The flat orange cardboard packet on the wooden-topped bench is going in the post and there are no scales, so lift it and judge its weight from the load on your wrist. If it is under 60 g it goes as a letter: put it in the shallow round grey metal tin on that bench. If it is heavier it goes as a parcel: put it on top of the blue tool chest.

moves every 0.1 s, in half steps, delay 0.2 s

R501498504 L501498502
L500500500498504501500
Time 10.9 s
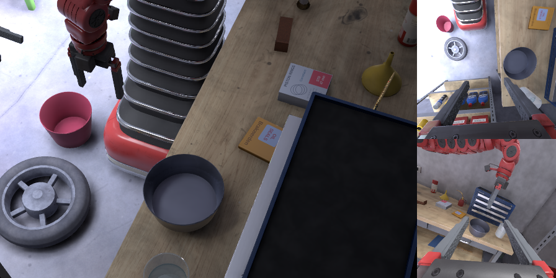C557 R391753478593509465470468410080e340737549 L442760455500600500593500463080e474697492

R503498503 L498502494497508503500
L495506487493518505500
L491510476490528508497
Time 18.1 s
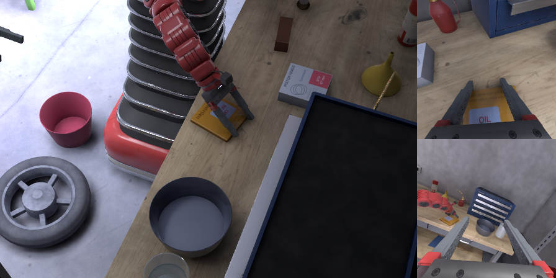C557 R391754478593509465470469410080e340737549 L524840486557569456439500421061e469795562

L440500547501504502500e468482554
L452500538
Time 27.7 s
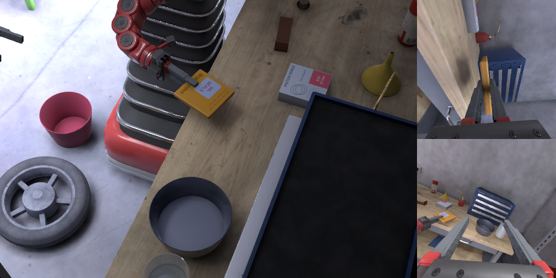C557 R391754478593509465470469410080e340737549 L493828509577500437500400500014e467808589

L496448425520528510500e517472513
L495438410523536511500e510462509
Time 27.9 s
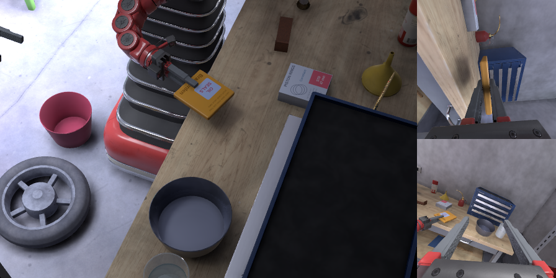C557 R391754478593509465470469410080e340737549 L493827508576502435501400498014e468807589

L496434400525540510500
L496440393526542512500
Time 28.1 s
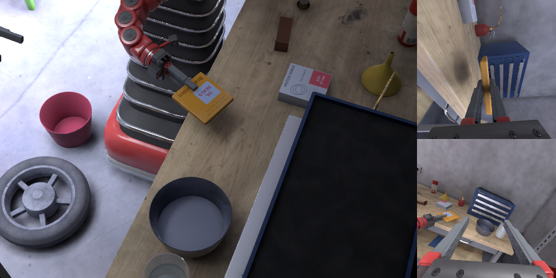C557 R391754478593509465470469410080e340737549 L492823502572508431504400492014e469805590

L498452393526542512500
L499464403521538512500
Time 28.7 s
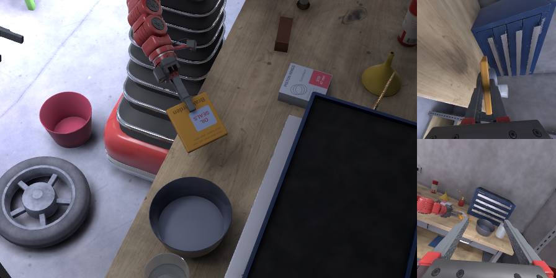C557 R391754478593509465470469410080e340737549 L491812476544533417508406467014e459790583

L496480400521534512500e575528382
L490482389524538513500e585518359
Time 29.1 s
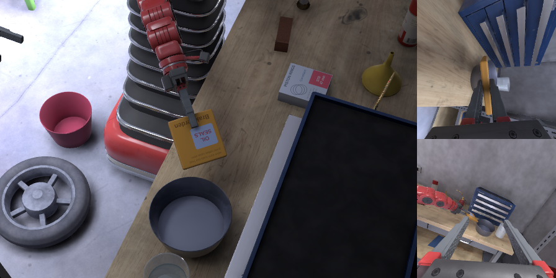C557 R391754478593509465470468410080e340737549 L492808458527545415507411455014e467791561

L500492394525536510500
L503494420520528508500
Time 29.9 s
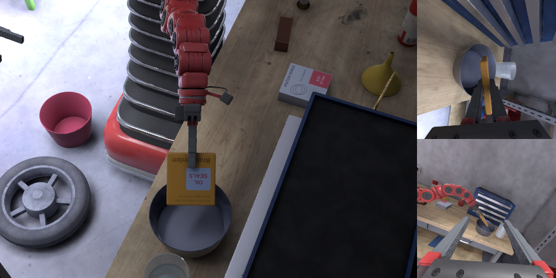C557 R391754478593509465470468410080e340737549 L491806433499561421499421439014e482785531

L503498501500500500497
L503498501500500500497
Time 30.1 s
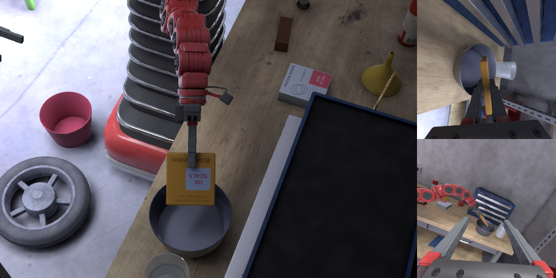C557 R391754478593509465470469410080e340737549 L491806433499562421499421438014e482786531

L503498501500500500497
L501498502500500500497
L501498502500500500497
L501496502500500500497
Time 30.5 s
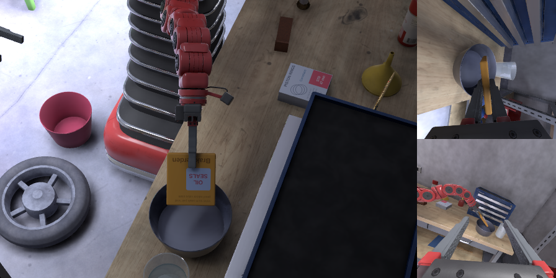C557 R391754478593509465470468410080e340737549 L491807433499562421499421438014e483786531

L501496502500500500497
L501498502500500500497
L501498502500500500497
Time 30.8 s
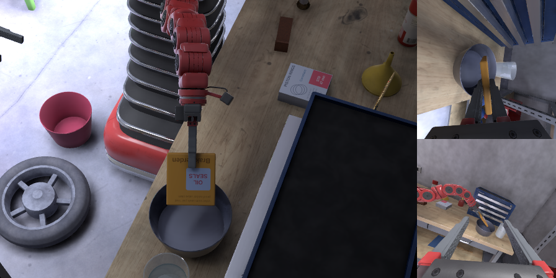C557 R391754478593509465470469410080e340737549 L491806433499562421499421438014e483785531

L501500502500500500497
L501498502498500501497
L501498502498500501497
L501498502500500500497
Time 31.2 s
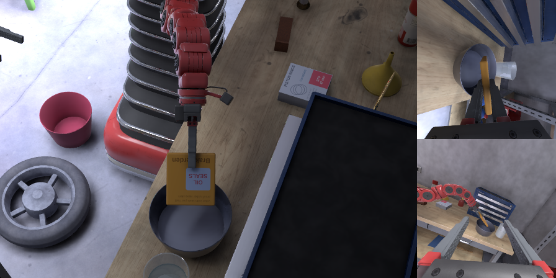C557 R391754478593509465470468410080e340737549 L491807433499562421499421438014e483785531

L501498502500500500497
hold
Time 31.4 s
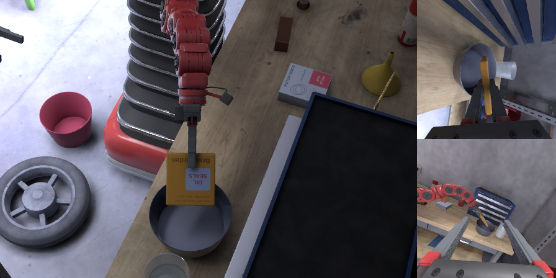C557 R391754478593509465470469410080e340737549 L491807433499561421499421439014e483786532

hold
L501504496500500500497
L502514487500500500497
L503530473500498500497
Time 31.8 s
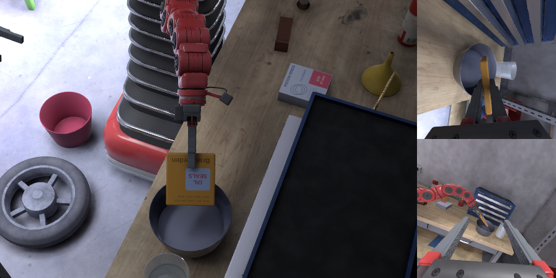C557 R391754478593509465470469410080e340737549 L491807433499562421499421438014e482786532

L503544461500498500497
L500556453500498500497
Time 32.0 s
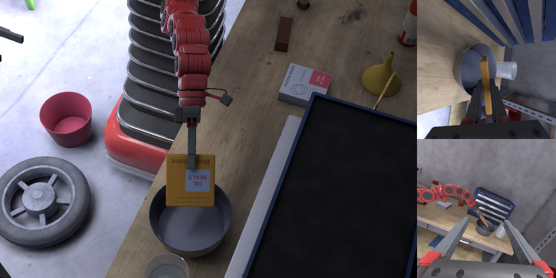C557 R391753478593509465470468410080e340737549 L491808432499562421499421438014e483786530

L501558449498500501497
L501558455500500500497
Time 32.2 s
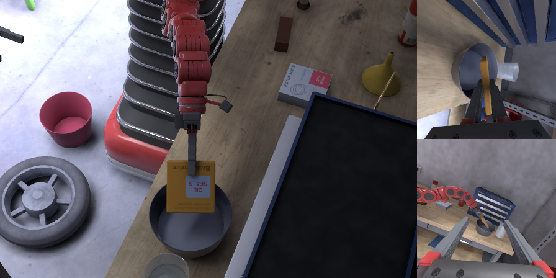C557 R391754478593509465470468410080e340737549 L491811429499562421499421438014e483787529

L503554461500500500497
L503542471500500500497
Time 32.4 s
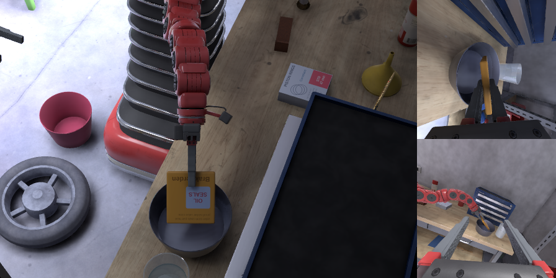C557 R391754478593509465469469410080e340737549 L491816425500562421499421438014e484787526

L502534482
L501522491
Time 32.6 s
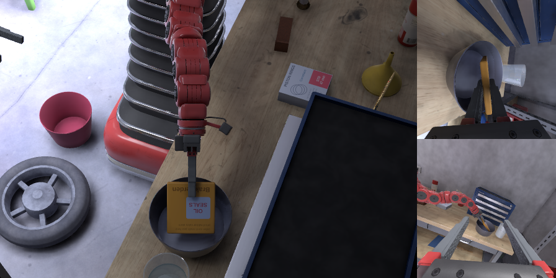C557 R391754478593509465469469410080e340737549 L491822421500562421499421438014e486788524

L501514496
hold
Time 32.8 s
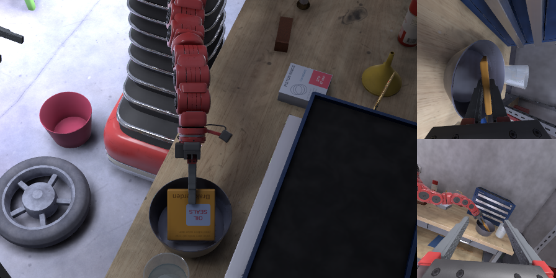C557 R391754478593509465470469410080e340737549 L491825419500562421499421438014e486789522

L501502502
hold
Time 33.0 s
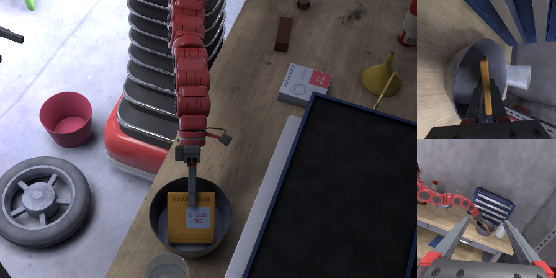C557 R391754478593509465470469410080e340737549 L491827418500562421499421438014e487789522

hold
hold
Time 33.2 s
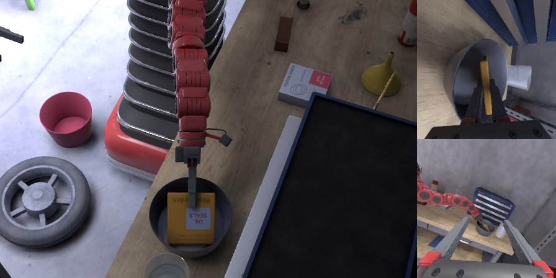C557 R391754478593509465470469410080e340737549 L491827418500562421499421438014e487789521

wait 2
L503496501
hold
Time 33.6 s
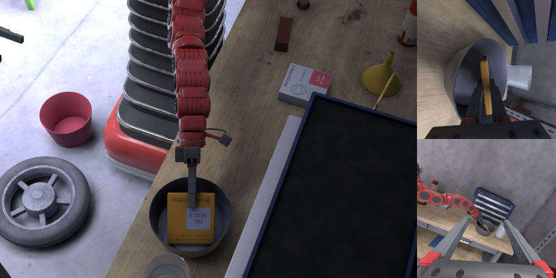C557 R391754478593509465470469410080e340737549 L491827418500562421499421438014e487789522

hold
hold
L501496502500500500535
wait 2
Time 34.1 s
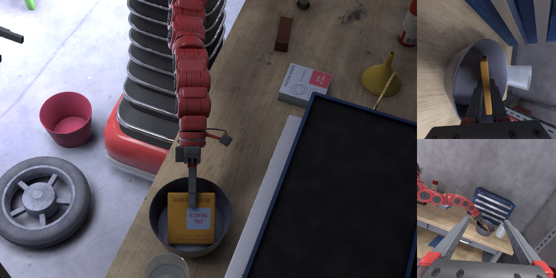C557 R391754478593509465470469410080e340737549 L491827418500562421499421438014e487789521

hold
hold
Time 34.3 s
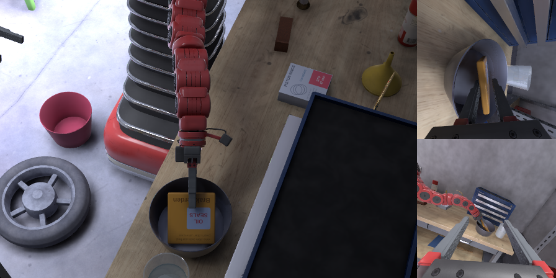C557 R391754478593509465470469410080e340737549 L491827418500562421499421438040e487789521

hold
hold
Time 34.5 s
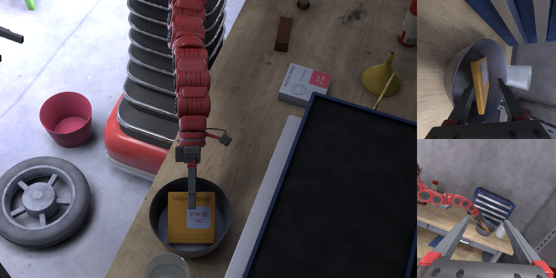C557 R391754478593509465470469410080e340737549 L491827418500562421499421438049e487789521

L502494506
L502490512
L502482523
L501474532e485500522
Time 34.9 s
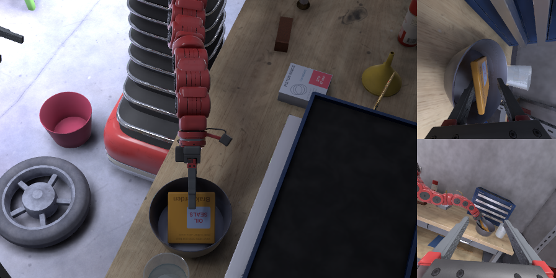C557 R391754478593509465470469410080e340737549 L491827418500562421499421438049e487789522

L502466540
L501458544498500501504
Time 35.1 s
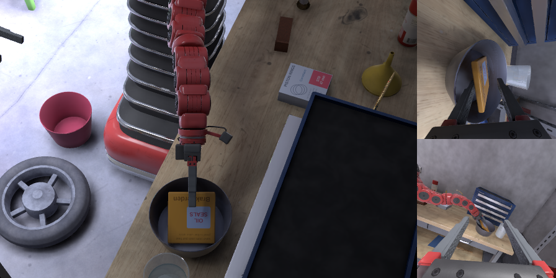C557 R391754478593509465470469410080e340737549 L491826419500562422499422438049e487789523

L500446553
L501434563500500500507
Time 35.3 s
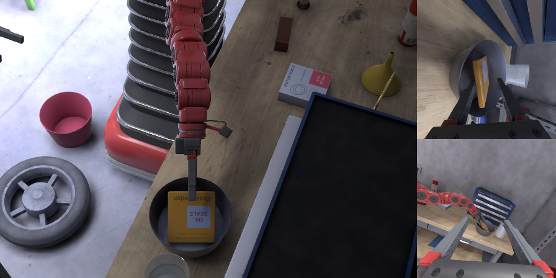C557 R391754478593509465470469410080e340737549 L491823423500562421499421438049e485789526

L502424570
L503418567
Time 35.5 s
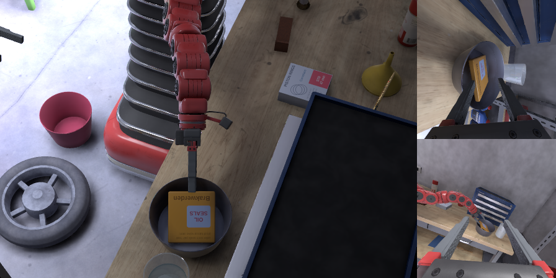C557 R391754478593509465470469410080e340737549 L491819427499561421499421439053e484789529

L501432557
L500450540e487486517
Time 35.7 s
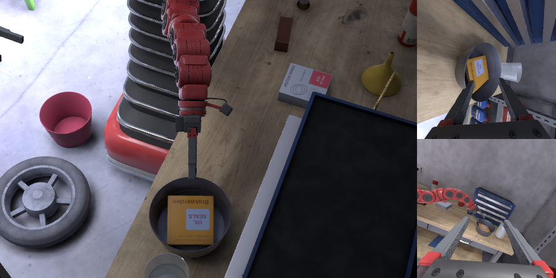C557 R391754478593509465470469410080e340737549 L491811434500561421499421439056e482787534

L500474523
L501486508
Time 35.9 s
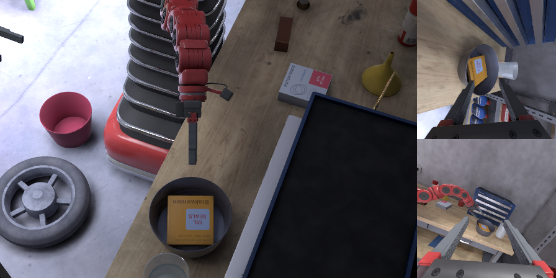C557 R391753478593509465470468410080e340737549 L491806438500561421499421439056e482787536

hold
hold
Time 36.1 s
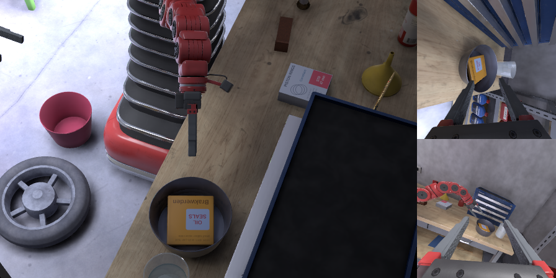C557 R391754478593509465470468410080e340737549 L491804441500562421499421438056e481786537

L501498502
hold
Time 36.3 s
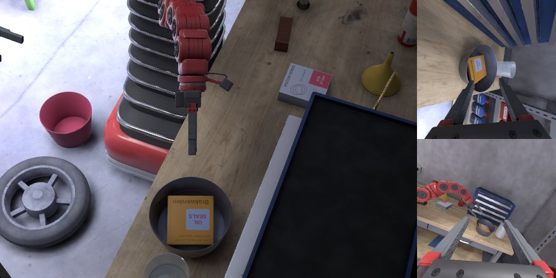C557 R391754478593509465470469410080e340737549 L491803441500562421499421438056e481786537

hold
hold
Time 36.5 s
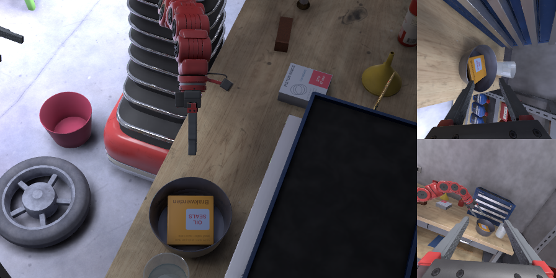C557 R391754478593509465470469410080e340737549 L491803441500562421499421438056e481786537

hold
hold
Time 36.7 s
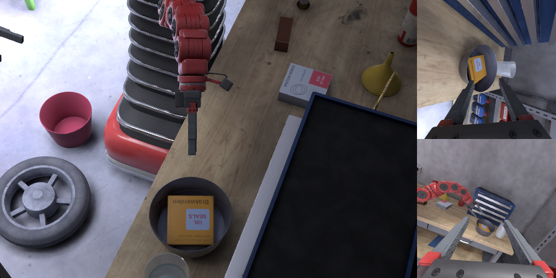C557 R391754478593509465470469410080e340737549 L491803441500562421499421438056e481786537

hold
hold
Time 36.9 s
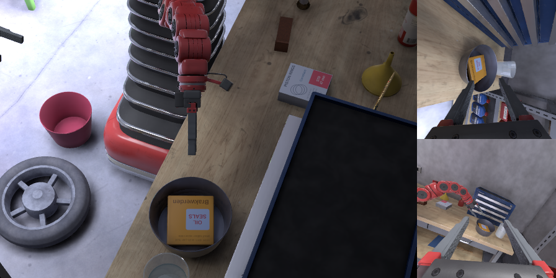C557 R391754478593509465470469410080e340737549 L491803441500562421499421438056e481786537

hold
hold
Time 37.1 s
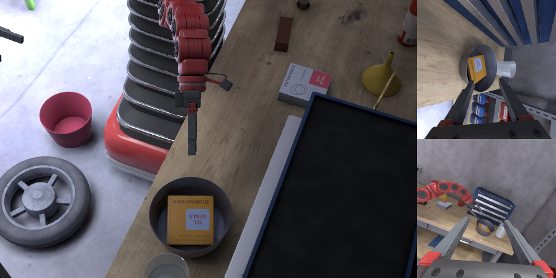C557 R391754478593509465470469410080e340737549 L491803441500562421499421438056e481786537

done
